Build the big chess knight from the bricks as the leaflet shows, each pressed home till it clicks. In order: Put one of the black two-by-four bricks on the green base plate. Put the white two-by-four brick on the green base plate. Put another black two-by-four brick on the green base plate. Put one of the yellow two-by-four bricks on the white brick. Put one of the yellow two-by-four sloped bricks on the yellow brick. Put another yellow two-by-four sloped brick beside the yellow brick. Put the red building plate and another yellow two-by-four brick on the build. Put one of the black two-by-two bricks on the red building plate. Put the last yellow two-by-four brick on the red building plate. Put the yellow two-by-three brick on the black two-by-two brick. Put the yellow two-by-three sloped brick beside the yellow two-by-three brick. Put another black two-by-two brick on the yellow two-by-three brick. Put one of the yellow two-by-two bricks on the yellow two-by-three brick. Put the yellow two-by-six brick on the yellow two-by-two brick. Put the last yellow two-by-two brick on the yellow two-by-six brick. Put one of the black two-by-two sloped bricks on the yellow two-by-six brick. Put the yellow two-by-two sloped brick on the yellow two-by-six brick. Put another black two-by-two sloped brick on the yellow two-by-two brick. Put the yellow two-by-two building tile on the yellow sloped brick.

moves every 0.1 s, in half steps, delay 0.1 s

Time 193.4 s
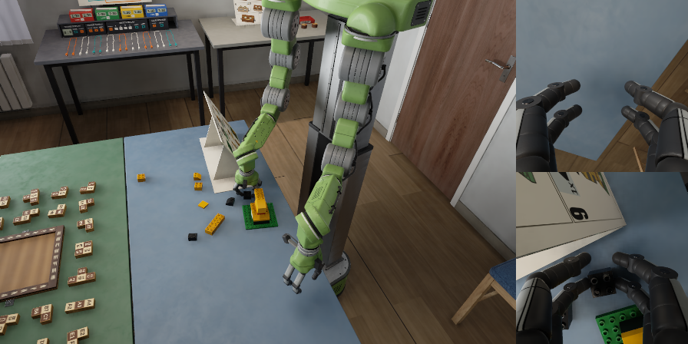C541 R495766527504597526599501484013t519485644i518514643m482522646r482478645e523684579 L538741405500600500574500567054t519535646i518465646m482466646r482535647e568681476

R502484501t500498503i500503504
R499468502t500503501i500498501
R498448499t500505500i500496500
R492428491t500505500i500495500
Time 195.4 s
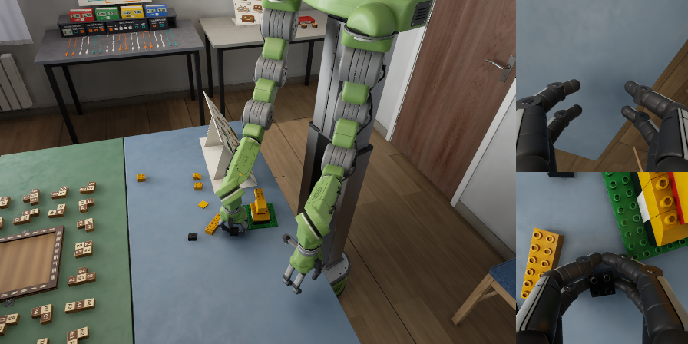C541 R483766477504596526599501484000t519494646i518507646m482522646r482477646e504671527 L538741405500600500574500567054t519535646i518465646m482466646r482535647e568681476

Ri500497499
hold
Rm500496499
Rt500496501i500504500m500499500r500501500
Rt500484501i500516501m500505500r500495500
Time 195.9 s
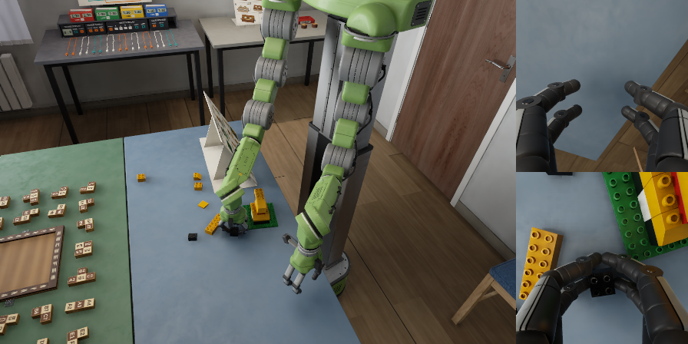C541 R483766477504597526599501484000t519493646i518507646m482522646r482477646e504672527 L538741405500600500574500567054t519535646i518465646m482466646r482535647e568681476

R501496503t500476501i500524501m500509500r500491500
Rt500479500i500521501m500510500r500491500
Rm500507500r500494500
R501498504m500503500
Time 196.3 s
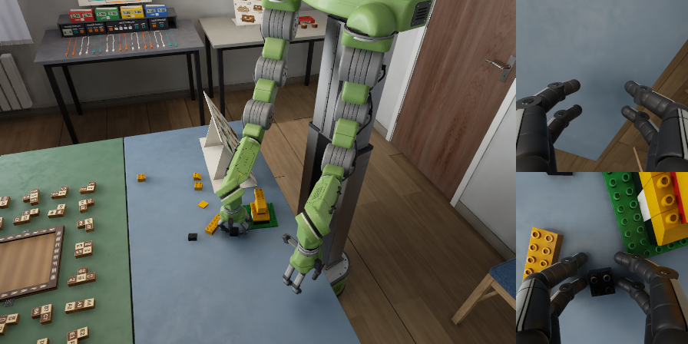C541 R483766477504597526599501484042t519470647i518528647m482530646r482469646e504672527 L538741405500600500574500567054t519535646i518465646m482466646r482535647e568681476

hold
hold
R500484500496498499500t500497500i500504499m500503500r500497500
R499472496492496499500t500494500i500507499m500506500r500494500
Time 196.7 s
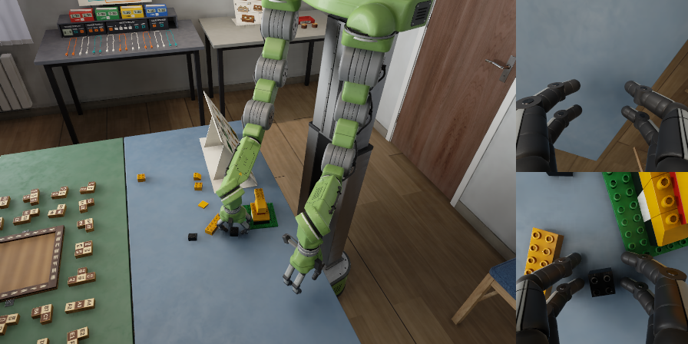C541 R483765477504597526599500484048t519468646i518531647m482532646r482468646e505672528 L538741405500600500574500567054t519535646i518465646m482466646r482535647e568681476

R500466487485492501500i500506500
R500466481478488501500
R499472477474486502500
R498482476474486502500
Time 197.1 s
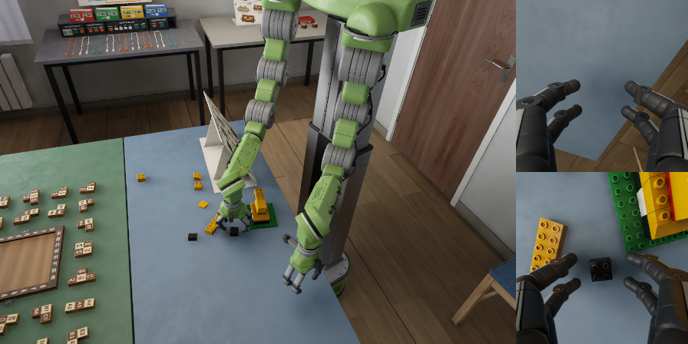C541 R483759473502599514600499491059t519462646i518538647m482537646r482463646e507676536 L538741405500600500574500567054t519535646i518465646m482466646r482535647e568681476

R498496480478488503500
R499504485485492501500
R502508494
hold
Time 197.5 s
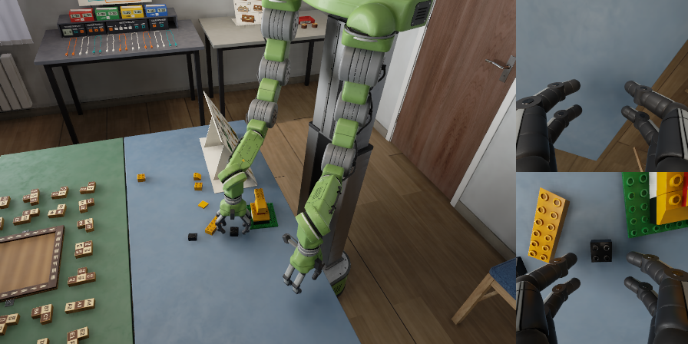C541 R483758469500600501600500498060t519462646i518538647m482537646r482462646e508678539 L538741405500600500574500567054t519535646i518465646m482466646r482535647e568681476

R501498503497500501500
hold
hold
R499520504t500503500i500497500m500497500r500503500
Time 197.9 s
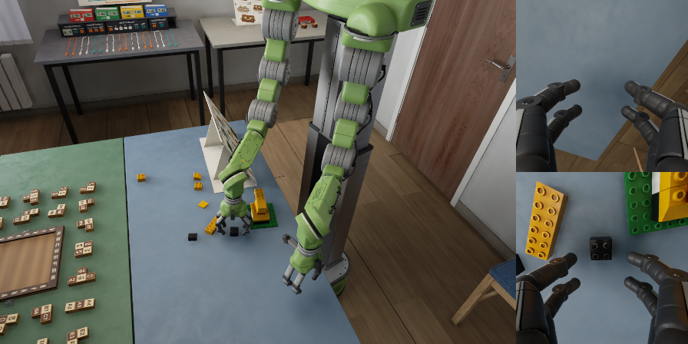C541 R483758469500600500600500498060t519462646i518538647m482537646r482462646e509678540 L538741405500600500574500567054t519535646i518465646m482466646r482535647e568681476

R499538504t500508500i500492500m500492500r500508500
R499540504501500498500t500512500i500488500m500488500r500512500
R499528502t500512500i500488500m500488500r500512500
R499514502500500500500t500510500i500489500m500489500r500511500
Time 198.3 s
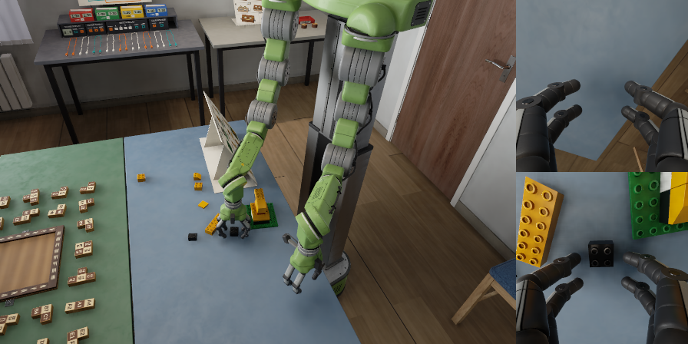C541 R483765469500600500600500498043t519471646i518530647m482529647r482470646e508678538 L538741405500600500574500567054t519535646i518465646m482466646r482535647e568681476

Rt500506499i500490498m500491498r500509498
Rt500501500i500498500m500499500r500501500
Rt500503499i500496498m500497499r500503499
Rt500511496i500485495m500487496r500512496
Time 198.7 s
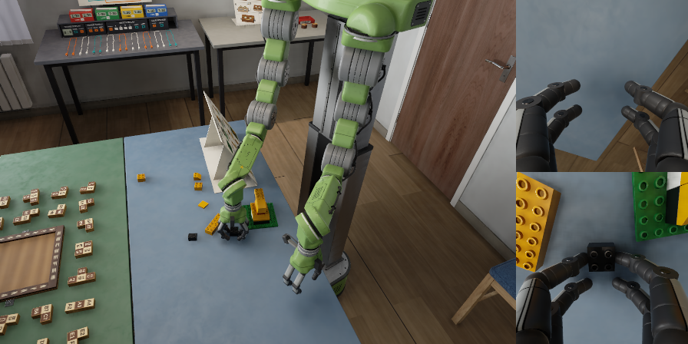C541 R482766469500600500600500498030t519477646i518523647m482521646r482479646e508678538 L538741405500600500574500567054t519535646i518465646m482466646r482535647e568681476

Rt500519493i500474489m500475490r500524490
R501496503t500524490i500467485m500471486r500529486
R501488503t500524490i500466484m500479489
R501474503t500525489i500465483m500483491r500517492
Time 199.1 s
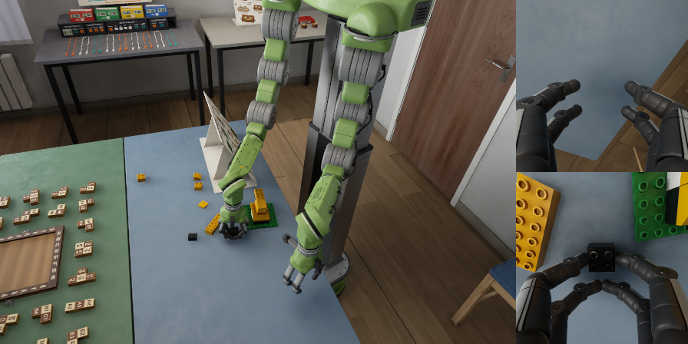C541 R483766469500600500600500498025t519480646i518521646m482505640r482494640e508678538 L538741405500600500574500567054t519535646i518465646m482466646r482535647e568681476

R504450506r500517492
R511428512500498500500
R521406524500496500500e518492535
R536392537500492500500
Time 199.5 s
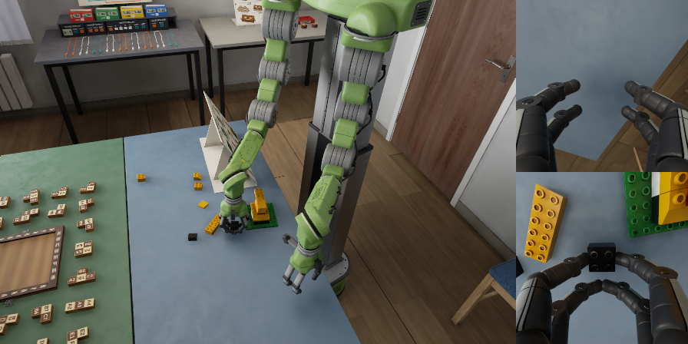C541 R484754470500600500600500499025t519480646i518521646m482505641r482495641e510678544 L538741405500600500574500567054t519535646i518465646m482466646r482535647e568681476

R555398556502490501500
R569416572503488499500
R578444581503486499500
R574470580503484499500
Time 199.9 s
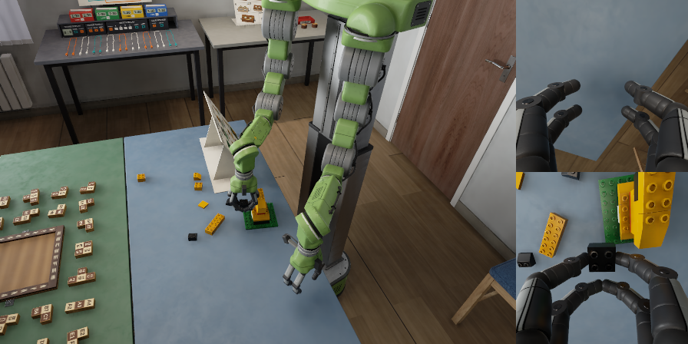C541 R495735482499600499600501507025t519480646i518521646m482505641r482495641e517678559 L538741405500600500574500567054t519535646i518465646m482466646r482535647e568682476

R561496565503488499500
R542510546503492499500
R521512524
hold
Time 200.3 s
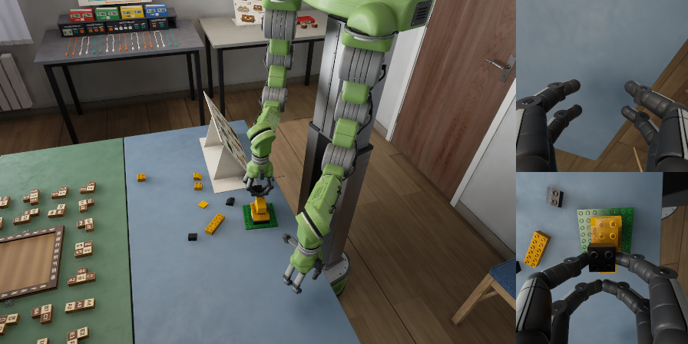C541 R507734494499600499599501514025t519480646i518521646m482505641r482495641e521679570 L538741405500600500574500567054t519535646i518465646m482466646r482535647e568681476

R503500503
hold
R503500505
R501504517
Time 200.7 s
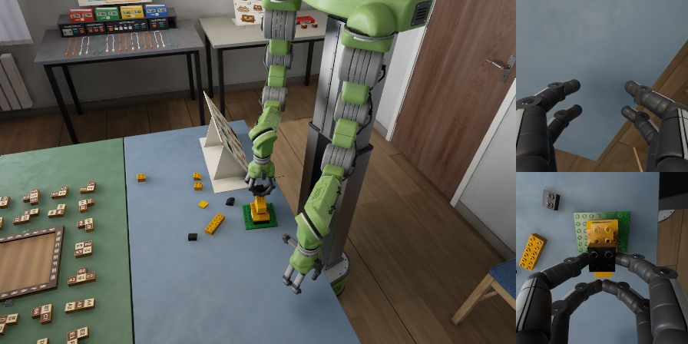C541 R507735494500600500599500514025t519480646i518521646m482505641r482495641e521679570 L538741404500600500574500567054t519535646i518465646m482466646r482535647e568682476

R499508529
R496510530
R499512523
R500512513500498500500
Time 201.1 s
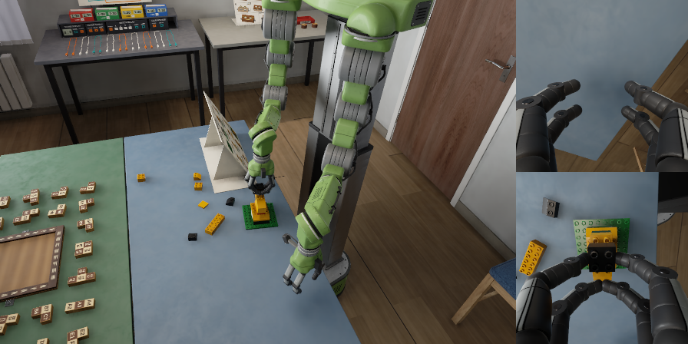C541 R507736498500600500599500514025t519480646i518521646m482505641r482495641e521680574 L538741405500600500574500567054t519535646i518465646m482466646r482535647e568682476

R501510504
R499508502
R501506503
R501504503
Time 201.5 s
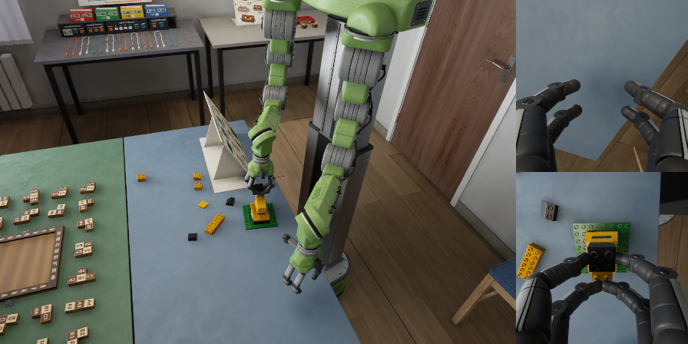C541 R506739499500600500599500515025t519480646i518521646m482505641r482495641e521680575 L538741405500600500574500567054t519535646i518465646m482466646r482535647e568682476

hold
hold
R501506504494500498500
R500512506486500497500
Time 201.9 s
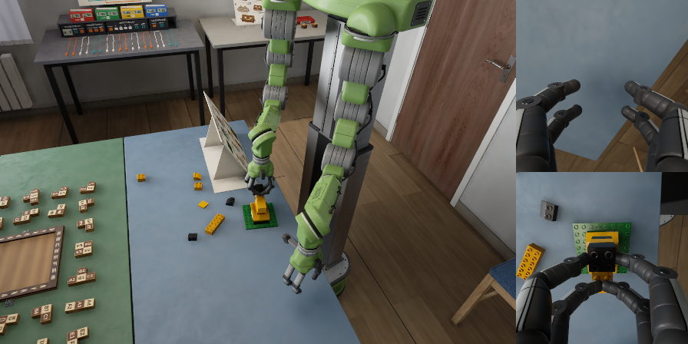C541 R507739499500600500599500515025t519480646i518521646m482505641r482495641e522680575 L538741405500600500574500567054t519535646i518465646m482466646r482535647e568682476

R501516509480500497500
R501520509478500497500
R501518509484500497500
hold
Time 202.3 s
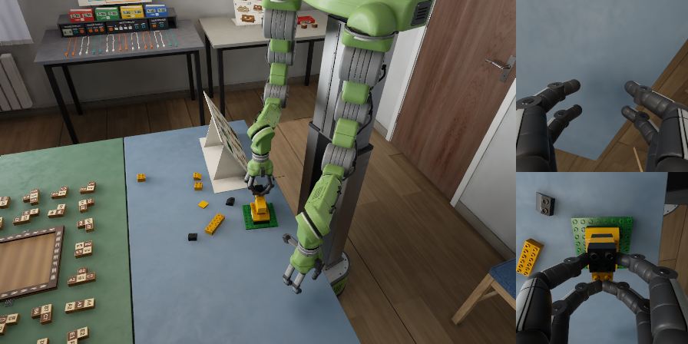C541 R506740499501599487599501515025t519480645i518521645m482505641r482495641e523682583 L538741405500600500574500567054t519535646i518465646m482466646r482535647e568681476

hold
R502510501516500501500t500519493i500472489m500487493r500513493
R503502499530500504500t500506498i500490497m500495498r500505498
R501502498523500501500t500499500i500500501m500501500r500499500
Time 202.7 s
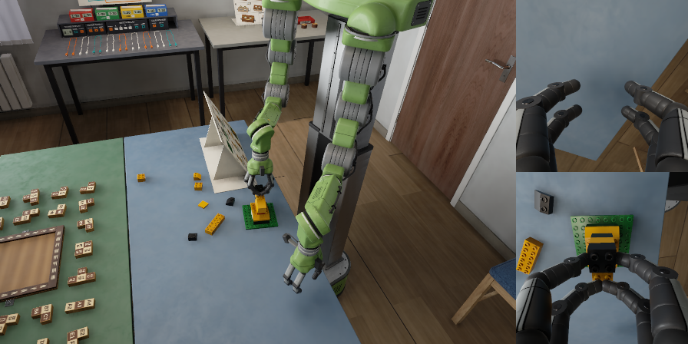C541 R507739499501600493599500515025t519480646i518521646m482505641r482495641e522681577 L538741405500600500574500567054t519535646i518465646m482466646r482535647e568682476

R500500500508500501500i500501500m500501500r500499500
Rt500499500i500501500m500501500r500498500
Rt500498500i500501499m500502500r500498500
Rt500494500i500505499m500508501r500492501
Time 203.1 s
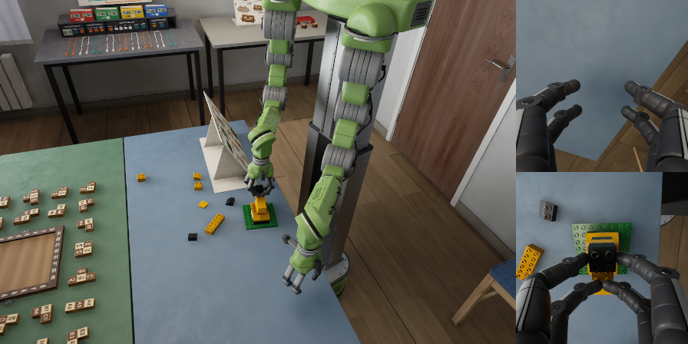C541 R506740499500600500599500515030t519478646i518524646m482507642r482492641e521681575 L538741405500600500574500567054t519535646i518465646m482466646r482535647e568682476

Rt500486500i500513500m500520504r500480504
Rt500487501m500523505r500477505
R502498501t500493501i500507501m500519504r500481504
R501494503m500511502r500489502
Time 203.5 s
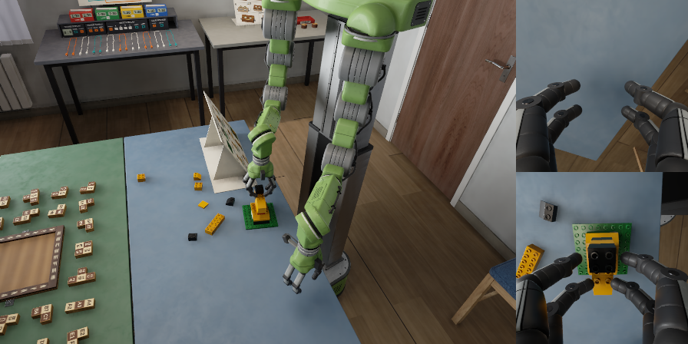C541 R506740499500600500599500515054t519465646i518534646m482526646r482474646e521681575 L538741405500600500574500567054t519535646i518465646m482466646r482535647e568682476

R501484503m500506500r500494500
R501466503m500503500r500497500
R499440502
R501436503
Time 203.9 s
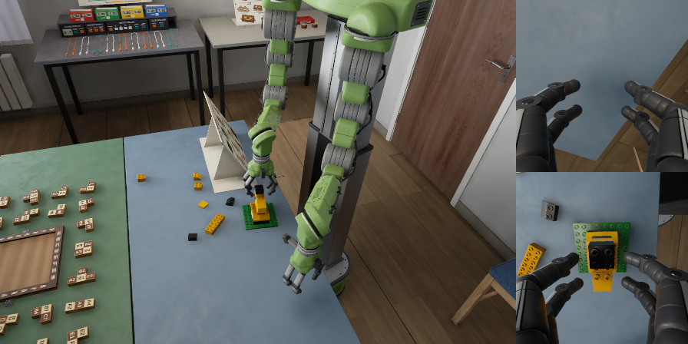C541 R507735499500600500599500515054t519465647i518535647m482534647r482466646e521679575 L538741405500600500574500567054t519535646i518465646m482466646r482535647e568682476

R502460501
R501486503
R499498502
hold
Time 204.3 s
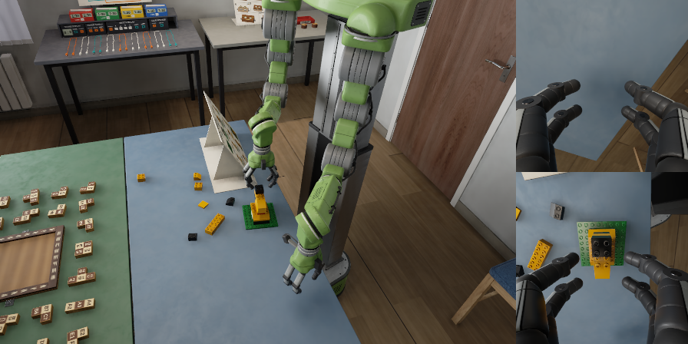C541 R507728499500600500599500515054t519465647i518535647m482534647r482466646e521677574 L538741405500600500574500567054t519535646i518465646m482466646r482535647e568682476

B501499503
B504496515
B509490532
B515485550
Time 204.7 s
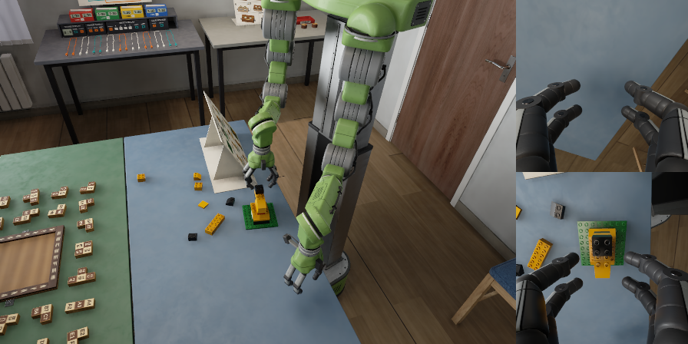C541 R507728498500600500598500518054t519465647i518535647m482534647r482466646e518677572 L541741404500600500573500569054t519535646i518465646m482466646r482535647e569682476

B518482560
B519481565
B518482560
B515485550
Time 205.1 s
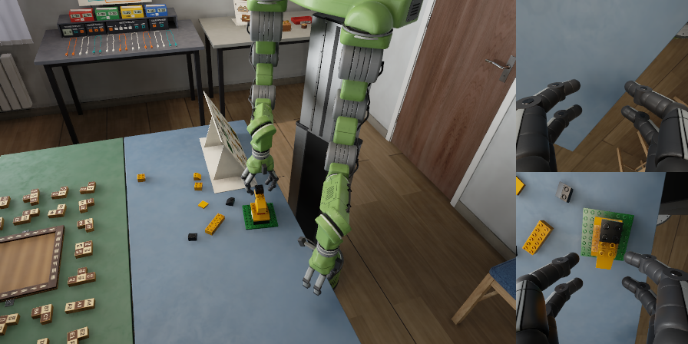C541 R505728491500600500594500534054t519465647i518535647m482534647r482466646e504677566 L555741404500600500560500580054t519535646i518465646m482466646r482535647e570682480

B510490533
hold
hold
hold
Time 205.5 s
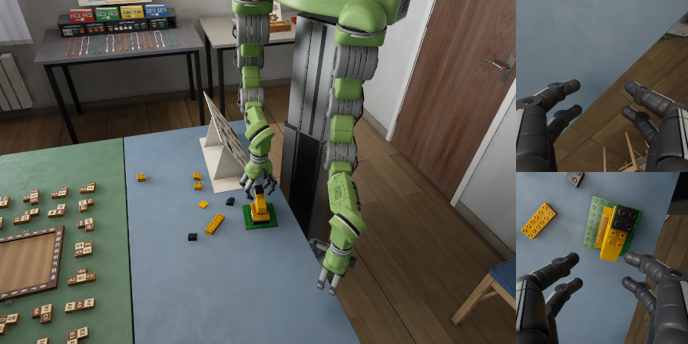C541 R505728487500600500591500542054t519465647i518535647m482534647r482466646e499677563 L561741404500600500553500585054t519535646i518465646m482466646r482535647e571682481

hold
hold
hold
R476484502500506500500t500497500i500503500m500504500r500496500
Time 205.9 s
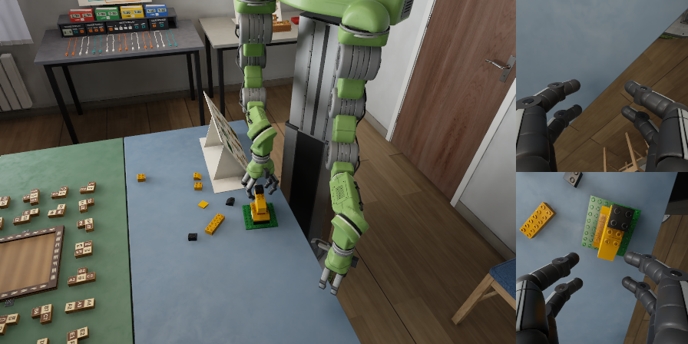C541 R506728487500600500591500542054t519465647i518535647m482534647r482466646e499677563 L562741404500600500553500585054t519535646i518465646m482466646r482535647e571682481

R452472505500516500500
R416474506500528500500m500503500
R389488511500536500500
R373498514500542500500
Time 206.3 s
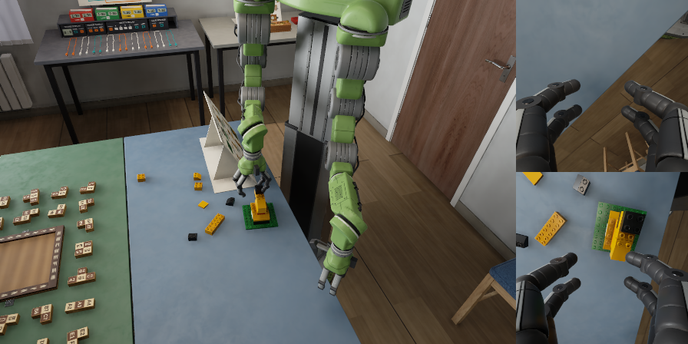C541 R493724487500600500596500528059t519462647i518537646m482538647r482462646e498676563 L561741404500600500553500585054t519535646i518465646m482466646r482535647e571682481

R369504519499544502500
R370510524501544503500
R373514527501544503500
R373516533501544503500
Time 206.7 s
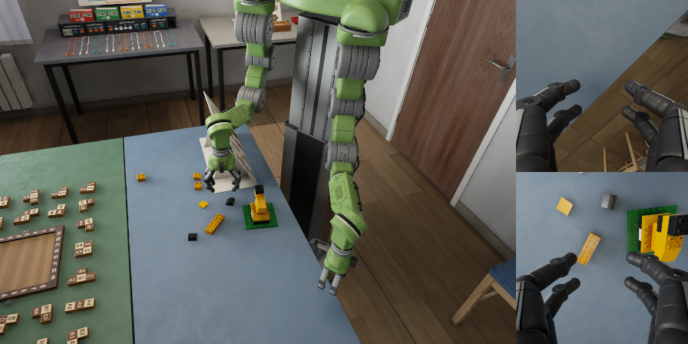C541 R466725491501600500600499498060t519462647i518538646m482538647r482462646e496676560 L561741404500600500553500585054t519535646i518465646m482466646r482535647e571682481

R375516538499544504500
R376518543499544502500
R377520547501544503500
R379524552501544503500
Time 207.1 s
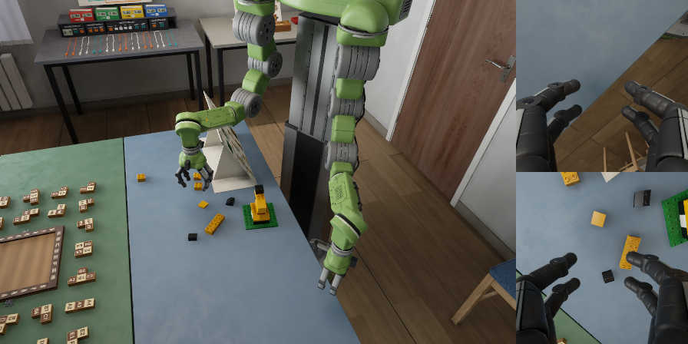C541 R440729499502600500594498467060t519462647i518538646m482538647r482462646e489678556 L561741405500600500553500585054t519535646i518465646m482466646r482535647e571682481

R382526555501544503500
R387526561501546503500
R390526564501544504500
R392530569501544504500
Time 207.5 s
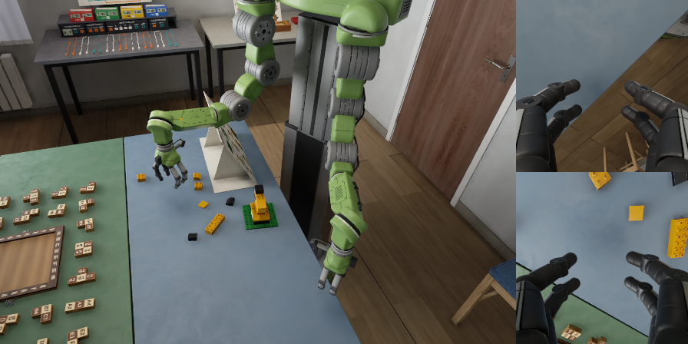C541 R416734511502600500579499439060t519462647i518538646m482538647r482462646e478678553 L561741404500600500553500585054t519535646i518465646m482466646r482535647e571682481

R396532573501544503500
R399534576501542503500
R400536578501542503500
R405542582499542502500
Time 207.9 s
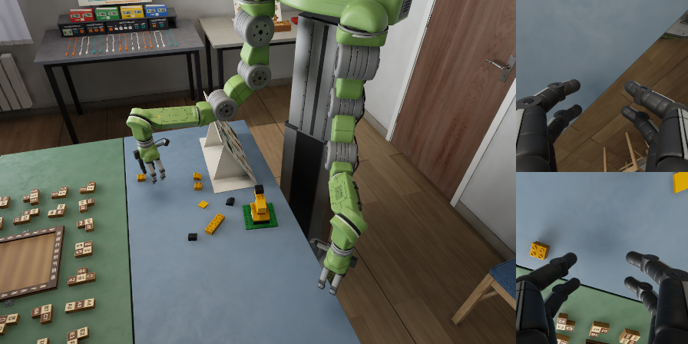C541 R395741526501600500557499418060t519462647i518538646m482538647r482462646e464677554 L561741405500600500553500585054t519535646i518465646m482466646r482535647e571682481

R409546583499540502500
R419550578501536503500
R432550570501532504500
R454550550501522504500
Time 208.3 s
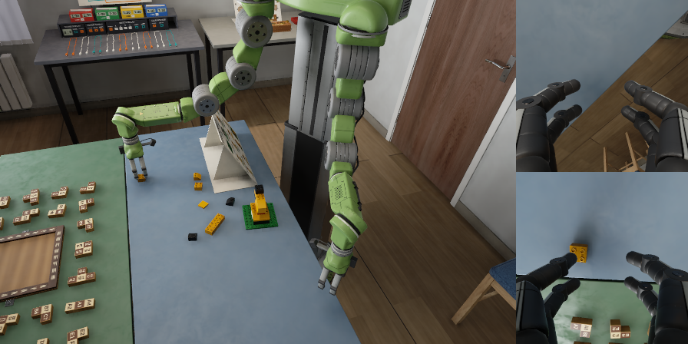C541 R377751542502600500533499406060t519462647i518538646m482538647r482462646e448672557 L561741405500600500553500585054t519535646i518465646m482466646r482535647e571682481

R473542529501514503500
R490524511
R499508504
hold
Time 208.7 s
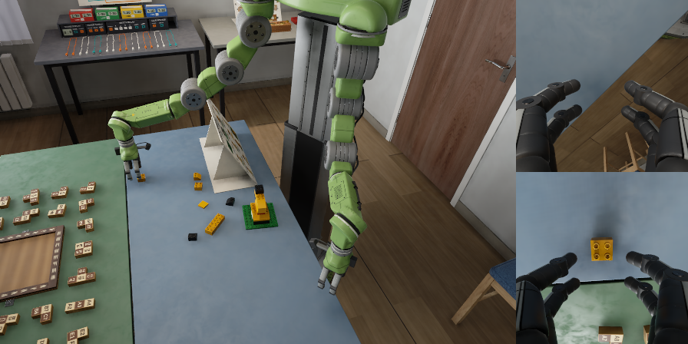C541 R372759548501600500524500403060t519462647i518538646m482538647r482462646e443669558 L561741405500600500553500585054t519535646i518465646m482466646r482535647e571682481

R502498501499500502500
hold
R502500501t500503500i500497500m500497500r500503500
R503516499499500502500t500509500i500492500m500492500r500508500
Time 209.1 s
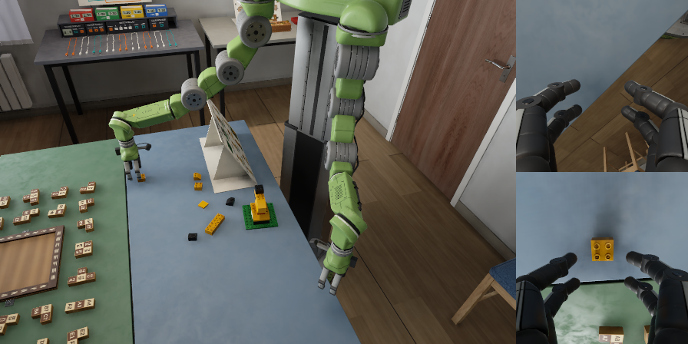C541 R372759548501600500524500403060t519462647i518538646m482538647r482462646e443669558 L561741405500600500553500585054t519535646i518465646m482466646r482535647e571682481

R503532497t500512500i500488500m500488500r500512500
R503536499t500512500i500488500m500488500r500512500
R503528499t500506500i500489500m500489500r500512500
Rt500506500i500495500m500495500r500505500
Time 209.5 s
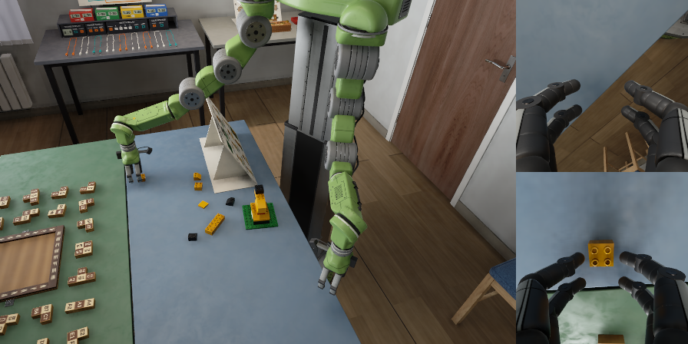C541 R372765547500600500524500403035t519475647i518526647m482526647r482473646e439667557 L561741405500600500553500585054t519535646i518465646m482466646r482535647e571682481

Ri500496500m500496500r500505500
Rt500508497i500491497m500491497r500508497
Rt500514494i500479492m500480492r500519492
Rt500517493i500474489m500477490r500522490
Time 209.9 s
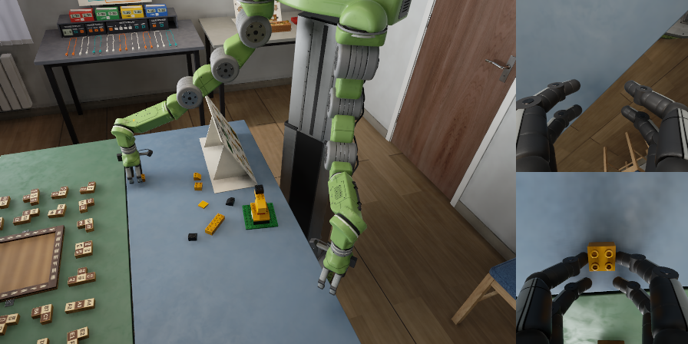C541 R372766547500600500524500403028t519479646i518522646m482518645r482482645e439667557 L561741405500600500553500585054t519535646i518465646m482466646r482535647e571682481

Rt500514495i500478492m500486495r500513495
Rt500513496i500480493m500496499r500504500
Rt500511497i500484495m500501501r500499502
R504498501t500509498i500487496m500503502r500497502
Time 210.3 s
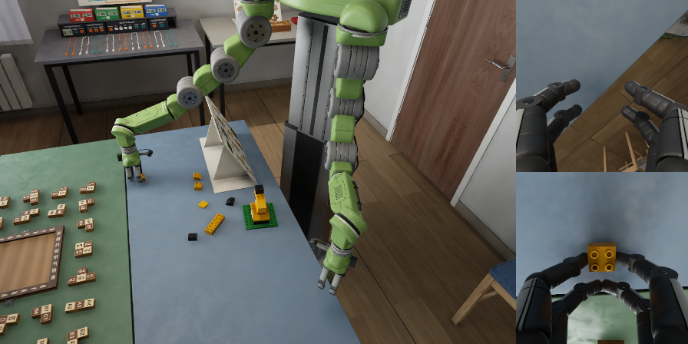C541 R372766547500600500524500403026t519479646i518521646m482506641r482493641e439667557 L561741405500600500553500585054t519535646i518465646m482466646r482535647e571682481

R506498500t500507498i500491497m500506502r500494502
Rt500505499i500493499m500508503r500493503
Rt500504499i500495499m500508503r500492503
Rt500503499i500496499m500507502r500493502
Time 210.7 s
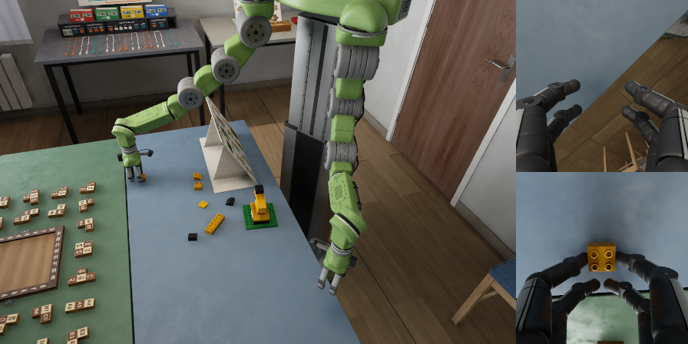C541 R372767547500600500524500403028t519479647i518522646m482512644r482487644e440668557 L561741405500600500553500585054t519535646i518465646m482466646r482535647e571682481

Rt500502499i500496499m500505501r500495501
R502492501t500508497i500488496m500496498r500504498
R503482499t500517494i500476491m500482493r500518493
R508468494500498500500t500525489i500465483m500471485r500529485
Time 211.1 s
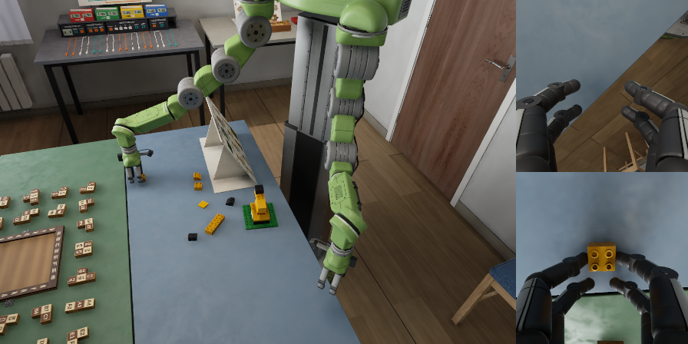C541 R372766547500600500524500403027t519479646i518522646m482515644r482484645e441669558 L561741405500600500553500585054t519535646i518465646m482466646r482535647e571682481

R518450485500494500500t500525489i500465482
R535434470500488500500t500526488i500463481m500481490r500519490
R555426449500482500500m500482491
R573430434500476500500i500463482
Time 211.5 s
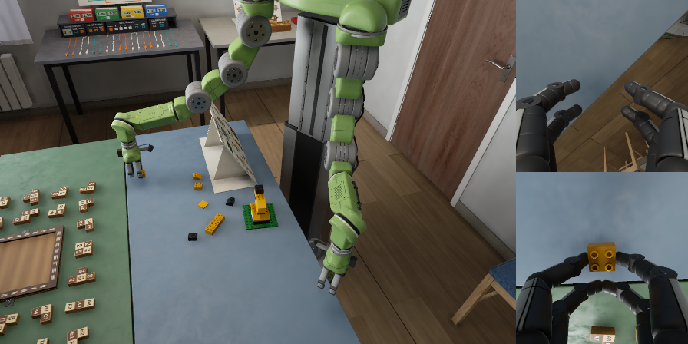C541 R377755543499600500530500405025t519480646i518521646m482505641r482494641e453675557 L561741405500600500553500585054t519535646i518465646m482466646r482535647e571682481

R582438426500470500500m500482490e569512483
R589450424501468498500
R591458425501468498500
R596464427501468498500
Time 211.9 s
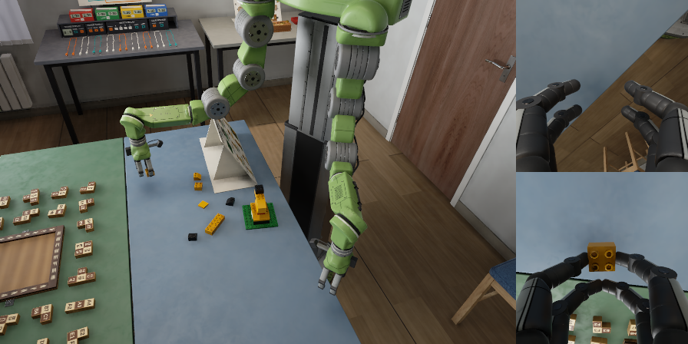C541 R393743527498600500549501413025t519480646i518521646m482505641r482494641e468678554 L561741405500600500553500585054t519535646i518465646m482466646r482535647e571681481

R599468430501466498500
R603472433499466497500
R604474436499466497500
R607478439501464498500
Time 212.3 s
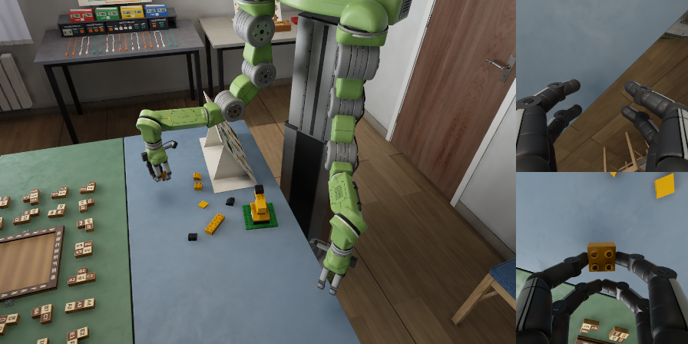C541 R413736513498600500568501426025t519480646i518521646m482505641r482494641e481679554 L561741405500600500553500585054t519535646i518465646m482466646r482535647e571681481

R610482442501464498500
R613484447499464496500
R613486452499466496500
R616488455501466498500
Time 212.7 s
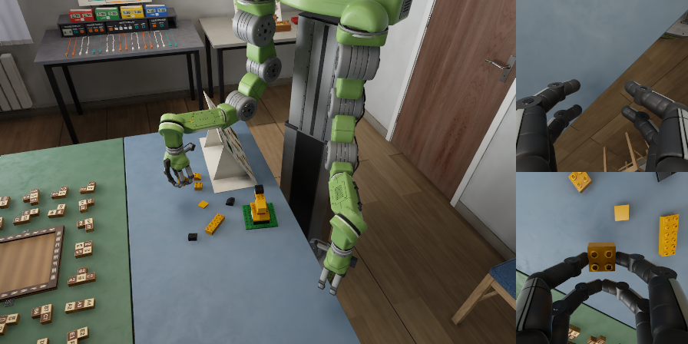C541 R436732501499600500584501446025t519480646i518521646m482505641r482494641e490679557 L561741404500600500553500585054t519535646i518465646m482466646r482535647e571681481

R617490459501464498500
R620492464499464497500
R620494469499464497500
R623496472499466497500
